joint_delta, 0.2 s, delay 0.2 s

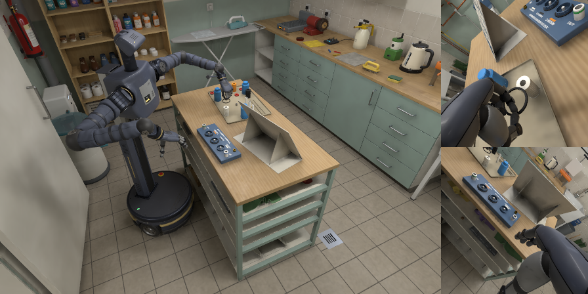R joints 128 89 -117 111 115 -68 -36, 432 -362 1094, 0 0 -100, 56 83 0, 96, tips 15 -12 123, 21 106 124, 4 106 125, -13 107 122, -28 104 102. L joints 18 82 -27 100 100 -53 -36, 468 422 941, -3 4 -100, -74 67 5, 0, tips 17 -38 107, 20 -52 108, 6 -44 66, -10 -41 59, -21 -40 53. Torso joints 729. Base. Camera 994 -1260 1930, -26 73 -63, 96 29 -5

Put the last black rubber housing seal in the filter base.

R500500500500501500500500t500500500 L631359425572301400688500t501495498i501505497m500499499r500499498l501500500 B500500500
